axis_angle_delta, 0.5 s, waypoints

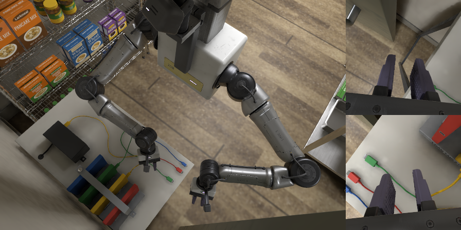R 440 115 116, 33 40 -85, 77 -64 0, 30. L 427 371 189, 45 21 -87, 43 -90 0, 26. Base. Camera 629 298 1267, -37 -21 -91, -63 78 7

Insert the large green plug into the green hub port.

right position: -2.1 7.2 -5.6; rotation: -0.07 0.02 1.00 33.7
left position: 0.0 0.0 0.0
base: 0.0 0.0 0.0
